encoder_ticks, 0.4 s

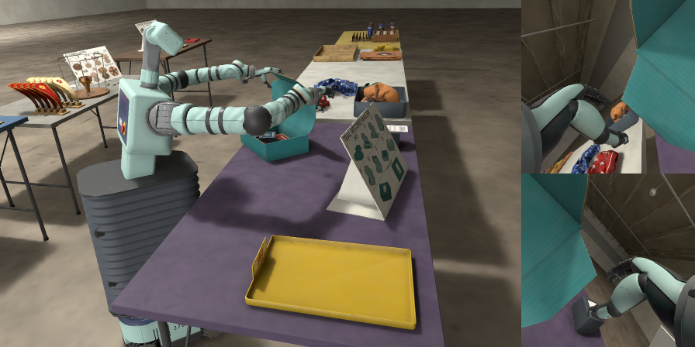R joints 85 73 -64 93 46 -25 61, 722 -219 230, 60 24 -77, 71 28 64, 57, tips 13 5 105, 18 74 106, 3 74 105. L joints 75 68 -49 91 55 -31 47, 725 219 230, 60 -24 -76, -71 29 -65, 57, tips 13 -5 104, 18 -74 105, 4 -74 105. Torso joints 154. Base. Camera -165 -1576 698, 36 83 -43, 90 -42 -6
3011,2873,1321,3103,2573,1759,2746,57,13,5,105,18,74,106,3,74,105,2905,2821,1493,3088,2670,1700,2582,57,13,-5,104,18,-74,105,4,-74,105,154,0,0,2048

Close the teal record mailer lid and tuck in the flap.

2850,2787,1585,3097,2688,1644,2544,57,13,4,105,18,75,106,3,75,105,2904,2821,1492,3087,2669,1701,2582,57,13,-4,104,18,-74,105,4,-75,105,154,0,0,2048
